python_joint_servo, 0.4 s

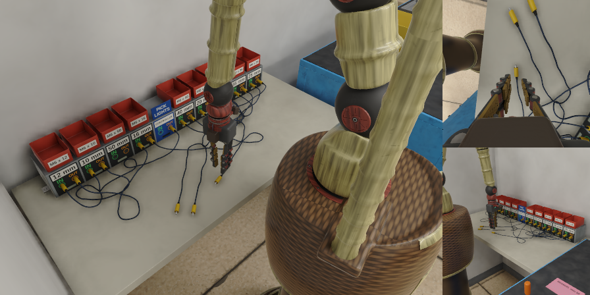R joints 8 19 48 105 1 8 -102, 426 -55 73, 0 0 -100, 100 5 0, 26. Torso joints 422. Base. Camera -44 602 883, 43 -60 -68, -82 -57 -2
arm.servo_j([0.143, 0.330, 0.834, 1.832, 0.024, 0.142, -1.784])
arm.gripper.move(0.026)
torso.move(0.422)
base.move(0.000, 0.000, 0.000)

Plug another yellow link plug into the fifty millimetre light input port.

arm.servo_j([0.152, 0.375, 0.870, 1.780, 0.129, 0.115, -1.914])
